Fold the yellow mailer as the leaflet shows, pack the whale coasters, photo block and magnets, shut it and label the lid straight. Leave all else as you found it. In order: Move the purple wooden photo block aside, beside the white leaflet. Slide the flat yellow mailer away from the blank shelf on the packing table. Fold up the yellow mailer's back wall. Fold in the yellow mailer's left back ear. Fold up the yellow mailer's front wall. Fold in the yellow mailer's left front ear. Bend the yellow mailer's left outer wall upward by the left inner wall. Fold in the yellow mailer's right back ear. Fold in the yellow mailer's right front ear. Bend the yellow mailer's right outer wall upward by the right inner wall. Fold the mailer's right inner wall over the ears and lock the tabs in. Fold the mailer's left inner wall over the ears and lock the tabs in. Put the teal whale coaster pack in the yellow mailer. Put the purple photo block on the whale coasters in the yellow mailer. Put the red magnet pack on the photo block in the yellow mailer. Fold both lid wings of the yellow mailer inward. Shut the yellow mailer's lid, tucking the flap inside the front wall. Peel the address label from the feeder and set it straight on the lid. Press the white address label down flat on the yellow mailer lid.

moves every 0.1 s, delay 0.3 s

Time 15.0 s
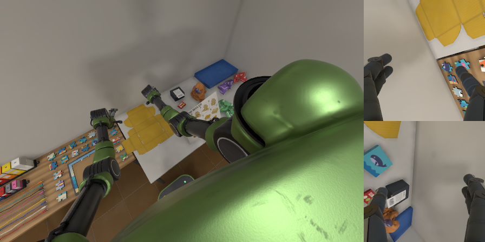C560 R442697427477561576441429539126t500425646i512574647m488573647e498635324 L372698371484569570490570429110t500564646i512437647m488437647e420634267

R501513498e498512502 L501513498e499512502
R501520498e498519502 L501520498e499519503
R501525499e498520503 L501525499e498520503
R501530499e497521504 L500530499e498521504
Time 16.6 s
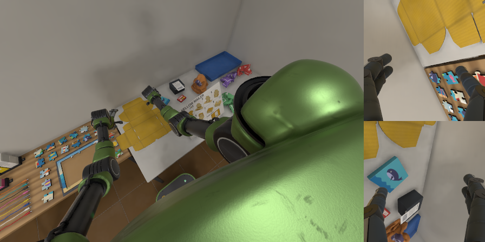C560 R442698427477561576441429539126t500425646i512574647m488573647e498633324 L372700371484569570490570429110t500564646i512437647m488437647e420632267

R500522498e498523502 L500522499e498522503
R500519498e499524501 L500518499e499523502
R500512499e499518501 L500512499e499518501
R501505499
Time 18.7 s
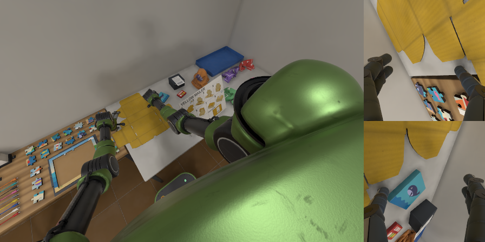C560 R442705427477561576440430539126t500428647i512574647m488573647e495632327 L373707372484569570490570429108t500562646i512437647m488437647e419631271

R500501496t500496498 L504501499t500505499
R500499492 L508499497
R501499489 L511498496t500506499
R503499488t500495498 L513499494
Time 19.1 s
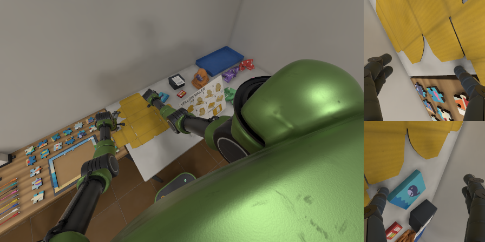C560 R442705427477562575440430539126t500428646i512574647m488573647e495632327 L373707372484570570490569428107t500561646i512437647m488437647e419631271

R507499490500500501500 L514499493t500505499
R511499493 L515500493
R514500495 L516500493
R514500495t500497499 L516501492
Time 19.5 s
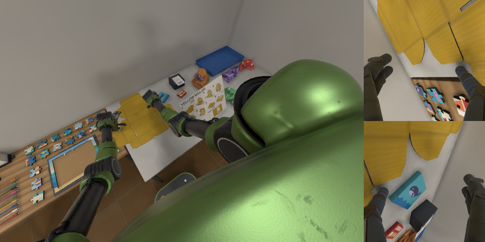C560 R442705424477561576440430539126t500427645i512574647m488573647e497635323 L376707371484570570489569429110t500564646i512437647m488437647e421634267

R511500493 L515501488
R509500490 L514501483
R507500488 L514501479t500502500
R506500487t500498500 L513501478t500502499
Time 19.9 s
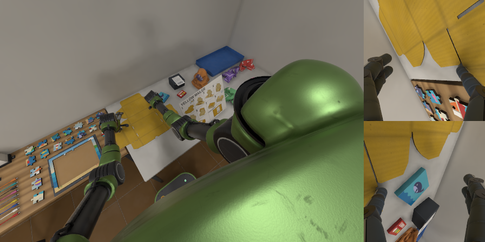C560 R446705422476561575441429539126t500425645i512574647m488573647e501639320 L381707369484569570490570429111t500565645i512437647m488437647e425638264

R503500488 L512501478
R501501490 L511501479t500502499
R498501492t500498499 L509500479
R497501492t500498499 L508500480
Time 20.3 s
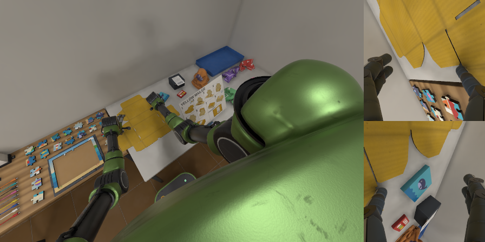C560 R448705419476561575441429539126t500425645i512574647m488573647e504642316 L385707363484569570490570429110t500565646i512437647m488437647e428643257

R496500493 L507500482
R497500494 L506500484
R498500495t500498498 L504500489
hold
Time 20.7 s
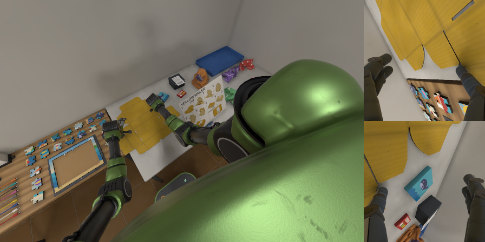C560 R448705416477561575440430539126t500426646i512574647m488573647e504644314 L389707356484569570490570429110t500564645i512437647m488437647e431648249

hold
R500500499
Lt500502500
L501498499t500496500i500504500m500504500
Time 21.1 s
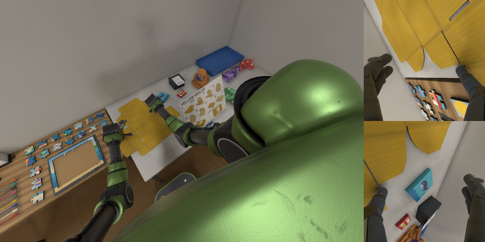C560 R447705415477561575440430539126t500426645i512574647m488573647e504644314 L390707352484569570490570429110t500564645i512437647m488437647e433650245

L500486499t500488500i500512500m500512500
L500474497501501500500
Rt500499500 L500473484505505497500t500488500i500511500m500511500
L503482468510510494500t500488500i500512500m500512500
L504493457514513492500t500488500i500512500m500512500
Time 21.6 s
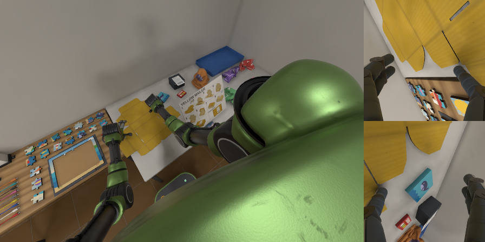C560 R447705415477561575440430539126t500426645i512574647m488573647e504644314 L390704352484569570490570429096t500558646i512444647m488444647e433650245

L504498454515514492500t500488500i500512500m500512500
L503500454515514492500t500488500i500512500m500512500
L503501455515514492500t500488500i500512500m500512500
L504501455516514492500t500488500i500512500m500512500
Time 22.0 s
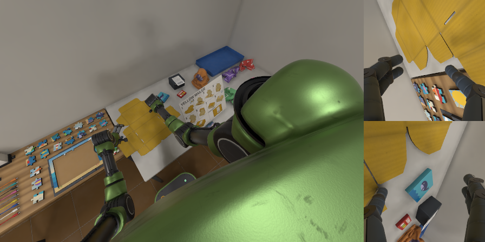C560 R447705415477561575440430539126t500426645i512574647m488573647e504644314 L391698341498561579487578439069t500543645i512458647m488458647e435654234

L504501455516515492500t500488500i500512500m500512500
Rt500499500 L504501455516515492500t500494499i500505499m500505499
L504502455515515492500t500497500i500503500m500503500
L504502456515514492500t500495499i500504499m500504499
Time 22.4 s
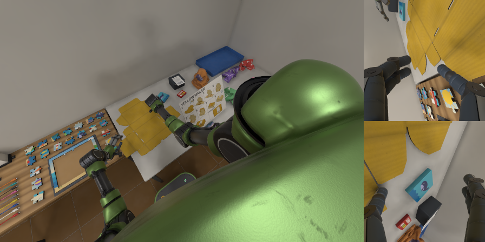C560 R447705415477561575440430539126t500426645i512574647m488573647e504644314 L393699326518544588487590457041t500529646i512471647m488471647e440657219

L504503456515514492500t500488497i500510498m500510498
L503509458515514492500t500498500i500502500m500502500
L502517462513514493500t500494498i500505499m500505499
L500529475509510495500t500506502i500497501m500497501
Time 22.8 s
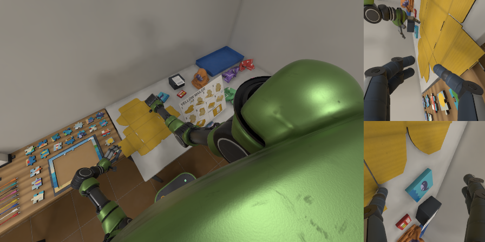C560 R447705415477561575440430539126t500426646i512574647m488573647e504644314 L395699310538525589490597477029t500523645i512477646m488477646e444657213

L499540489505505498500
L497546499502502499500
L497545503
L498531502
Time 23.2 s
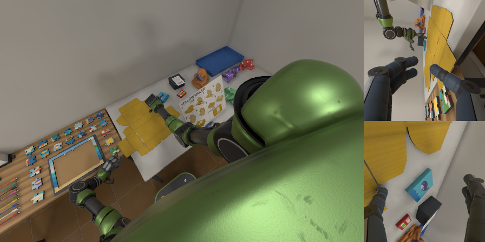C560 R447705415477562575440430539126t500426646i512574647m488573647e504644314 L395706298552508585496600493022t500519644i512480646m488480646e441657214

L500515501
hold
hold
hold
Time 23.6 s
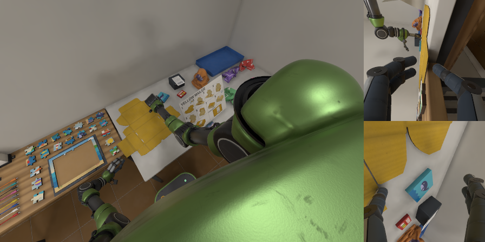C560 R447705415477562575440430539126t500426646i512574647m488573647e504644314 L394720298553506585497600495027t500523646i512479646m488479646e433656218

hold
L504500505
L507500511
L510501514
L510501515
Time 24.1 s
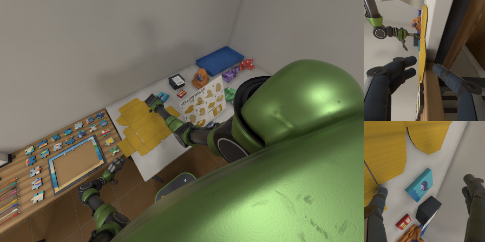C560 R447705415477561575440430539126t500426646i512574647m488573647e504644314 L394720298553507585497600494027t500523646i512479646m488479646e433656218

L510501515
L509500514
L507500509
hold
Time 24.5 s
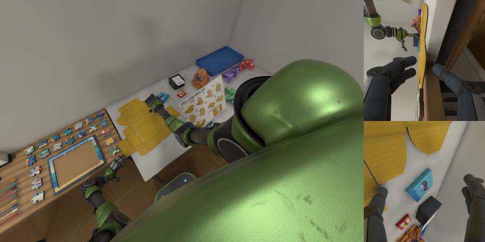C560 R447705415477562575440430539126t500426646i512574647m488573647e504644314 L397721303553507585497600494027t500523646i512479646m488479646e433656219

L502499501
L501499500
hold
Lt500496500i500504500m500504500
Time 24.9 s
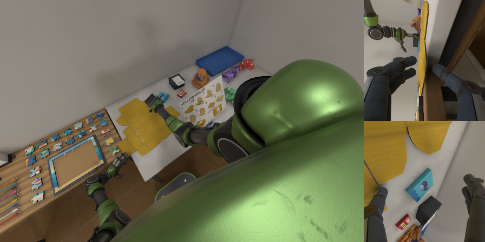C560 R447705415477562575440430539126t500426646i512574647m488573647e504644314 L399721307553507585497600494027t500523646i512479646m488479646e433656220

Lt500495500
Lt500495500i500504500m500504500
Lt500495500i500504500m500504500
Rt500499499 Lt500495500i500504500m500504500
Lt500495500i500504500m500504500
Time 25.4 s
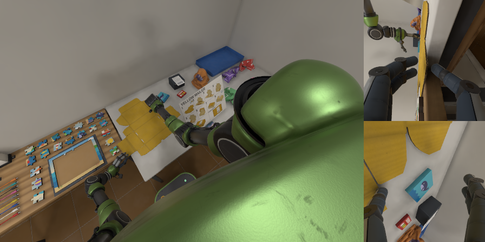C560 R447705415477562575440430539126t500426646i512574647m488573647e504644314 L399721307553507585497600494021t500520646i512481646m488481646e433656220

Lt500495500i500504500m500504500
Lt500495500i500504500m500504500
Lt500495500i500504500m500504500
Rt500499500 Lt500495500i500504500m500504500
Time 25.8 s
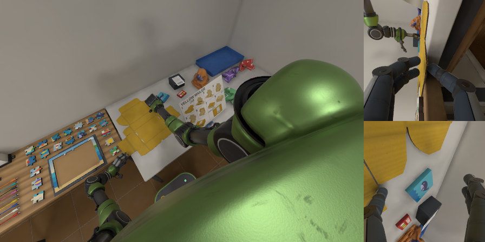C560 R447705415477562575440430539126t500426645i512574647m488573647e504644314 L399721307553507585497600494011t500514646i512486646m488486646e433656220

Lt500495500i500505500m500505500
Li500505500m500505500
Lt500498499i500501500m500501500
Lt500490495i500506497m500506497
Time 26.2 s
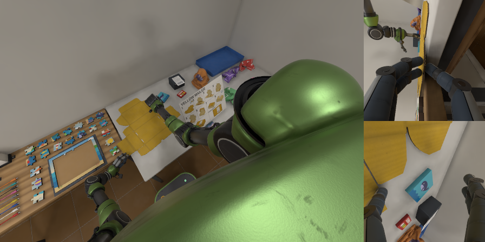C560 R447705415477561575440430539126t500426645i512574647m488573647e504644314 L399721307553507585497600494002t500509646i512490646m488490646e433656220

Lt500482490i500512494m500512494
Lt500477486i500517491m500517491
hold
Li500517492m500517492
Lt500479488
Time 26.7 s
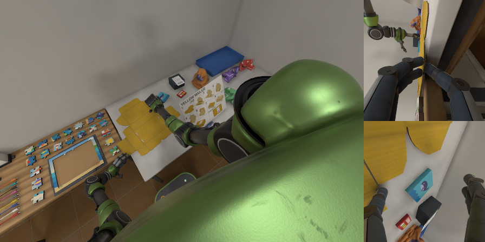C560 R447705415477562575440430539126t500426645i512574647m488573647e504644314 L399721307553507585497600494000t500507645i512492646m488491646e433656220

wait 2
R499500501 L501493500496500504500
R498500502 L501486500493500508500
R498500502 L502481501490500511500
L502480501490500511500
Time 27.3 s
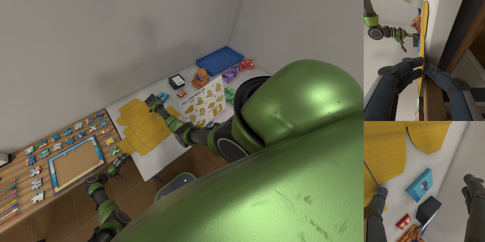C560 R447705415477562575440430539126t500426645i512574647m488573647e504644314 L399721307553507585497600494000t500506645i512492646m488492646e433656220

R498500500 L501481501491500510500
R496500498 L499483499492500508500
R491500493t500501501 L493489494495500506500
R486500487 L486494489
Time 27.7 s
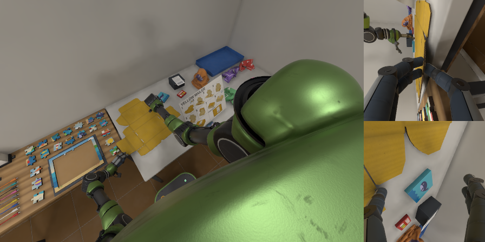C560 R446705415477562575440430539126t500425645i512574647m488573647e503643315 L400716307551521583486598484000t500506645i512492646m488492646e440657216

R483500484 L481498486499501501500
R482499482 L479499485
R483499483t500499499 L480500485500501500500
R484499483t500498499 L481500485500501500500
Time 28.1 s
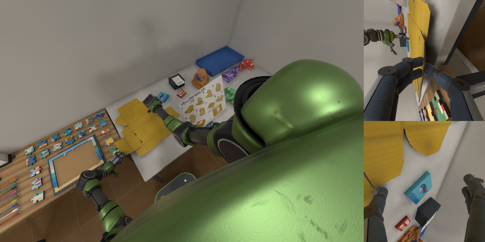C560 R444705413477562575440430539126t500427646i512574647m488573647e502643314 L397712305549532581478595477000t500506645i512492646m488492646e442657214

R487499484 L482499487500501500500
R491499485t500498499 L485499489500502500500
R497500485 L487499491500503500500
R502500485t500499499 L489499493500503500500
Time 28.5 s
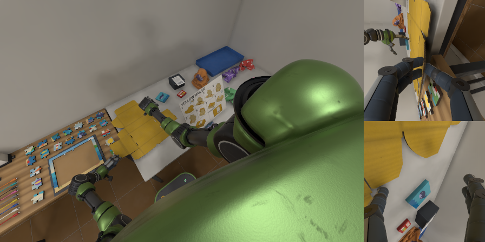C560 R438705407477561575440430539126t500427646i512574647m488573647e501643312 L390712300550532581478595477000t500506645i512492646m488492646e439657216

R506500486 L493500494499504500500
R508499487 L496499496500504501500
Rt500498499 L498499497
R504499496
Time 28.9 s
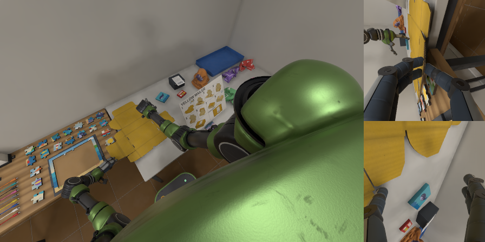C560 R436705402477561575440430539126t500427646i512574647m488573647e501645309 L385712297552531579477595477000t500506645i512492646m488492646e434656218

hold
Rt500499500
Rt500500501 Lt500480489i500517491m500518491
hold
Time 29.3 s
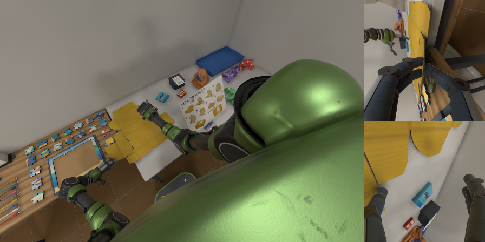C560 R437705399476561575441429539126t500425645i512574647m488573647e504647306 L384712296555532577476595478000t500506645i512492646m488492646e432656218

hold
L502499500
R501500500t500500499
hold
hold
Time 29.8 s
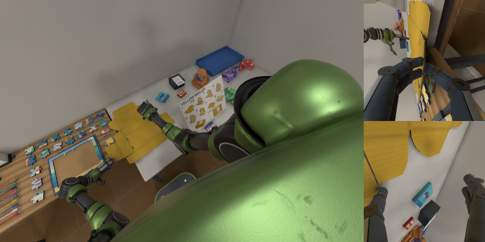C560 R437705399477561575441430539126t500426646i512574647m488573647e504647306 L384712296555532577476595478000t500506645i512492646m488492646e432656218

hold
hold
R506500494 L502499497500501500500
R511500488 L503499494500503500500
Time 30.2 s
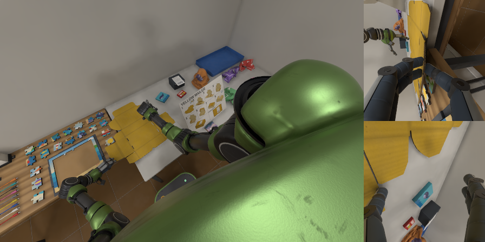C560 R437705399477561575441430539126t500426645i512574647m488573647e504647306 L384712296555532577476595478000t500506645i512492646m488492646e432656218

R516500483 L504499492500504500500
R517499482 L505499491500504500500
R519499479 L510500486
R519499477 L515500480
R521500474t500499500 L519500475
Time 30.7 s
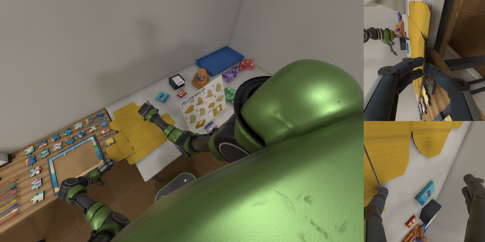C560 R440705395476561575441430539126t500427646i512574647m488573647e507649302 L385712294557532576476595479000t500506645i512492646m488492646e432656218

R521500473 L520498474
R521500473 L521499474
R520500473 L521500473
R520500474 L520503473501501498500
